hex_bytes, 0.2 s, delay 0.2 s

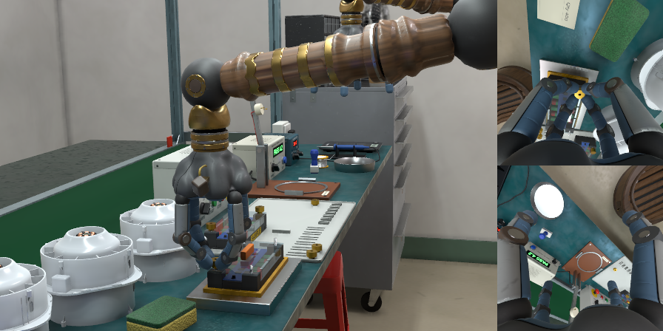R 294 151 1984, 0 100 0, -32 0 -95, 195, tips 0 -110 179, 109 0 179, 0 109 179, -109 0 179. L -64 351 1058, 1 100 0, -77 1 -64, 16, tips 0 17 175, 18 1 176, 0 -19 177, -17 1 176. Base. Camera 426, -1 18 98, 100 3 0

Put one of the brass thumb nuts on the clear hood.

8008008008008008000008008008008008008008008008008008008008098007FF7F080ECAEFE4800800800800800800800800800800800800800800800
